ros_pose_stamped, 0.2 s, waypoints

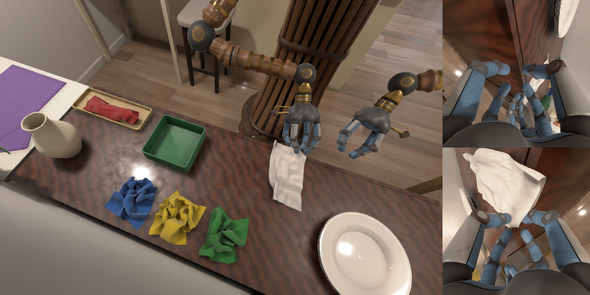R 557 59 9, 71 30 -64, -69 47 -55, 34, tips 0 -27 179, 27 0 179, 0 27 179, -26 0 179. L 518 230 39, 73 -25 -64, 65 53 54, 43, tips 0 32 178, 31 0 179, 0 -31 179, -32 0 179. Base. Camera 1036 -112 745, -44 -15 -88, -35 93 2
right_pose: {position: {x: 0.5573, y: 0.0594, z: 0.0088}, orientation: {x: -0.508, y: 0.749, z: -0.082, w: 0.418}}
right_gripper: {position: 0.0336}
right_thumb: {thumb_x: 0.0000, thumb_y: -0.0266, thumb_z: 0.1786}
right_index: {index_x: 0.0266, index_y: 0.0000, index_z: 0.1790}
right_middle: {middle_x: -0.0001, middle_y: 0.0266, middle_z: 0.1789}
right_ring: {ring_x: -0.0265, ring_y: -0.0001, ring_z: 0.1788}
left_pose: {position: {x: 0.5176, y: 0.2296, z: 0.0394}, orientation: {x: 0.474, y: 0.770, z: 0.097, w: 0.416}}
left_gripper: {position: 0.0434}
left_thumb: {thumb_x: 0.0000, thumb_y: 0.0315, thumb_z: 0.1784}
left_index: {index_x: 0.0313, index_y: 0.0003, index_z: 0.1785}
left_middle: {middle_x: 0.0002, middle_y: -0.0314, middle_z: 0.1789}
left_ring: {ring_x: -0.0316, ring_y: -0.0004, ring_z: 0.1786}
base: {forward: 0.0000, left: 0.0000, turn_left: 0.000}

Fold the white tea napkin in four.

right_pose: {position: {x: 0.5600, y: 0.0544, z: 0.0091}, orientation: {x: -0.508, y: 0.749, z: -0.082, w: 0.418}}
right_gripper: {position: 0.0341}
right_thumb: {thumb_x: 0.0000, thumb_y: -0.0268, thumb_z: 0.1787}
right_index: {index_x: 0.0272, index_y: 0.0000, index_z: 0.1791}
right_middle: {middle_x: -0.0001, middle_y: 0.0270, middle_z: 0.1790}
right_ring: {ring_x: -0.0269, ring_y: -0.0001, ring_z: 0.1790}
left_pose: {position: {x: 0.5177, y: 0.2294, z: 0.0394}, orientation: {x: 0.474, y: 0.770, z: 0.097, w: 0.416}}
left_index: {index_x: 0.0314, index_y: 0.0003, index_z: 0.1785}
left_middle: {middle_x: 0.0002, middle_y: -0.0307, middle_z: 0.1788}
left_ring: {ring_x: -0.0317, ring_y: -0.0003, ring_z: 0.1786}
